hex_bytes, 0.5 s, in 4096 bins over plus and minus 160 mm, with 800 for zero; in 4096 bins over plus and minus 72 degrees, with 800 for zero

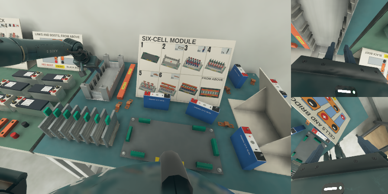R 437 262 124, 0 100 1, 77 0 -63, 110. L -284 420 620, 7 87 49, -99 0 14, 30. Base. Head 10 46. Camera 492, 0 72 70, 100 0 0

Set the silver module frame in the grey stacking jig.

80080080080080080000090B8059C4800800800BB3800800800800800
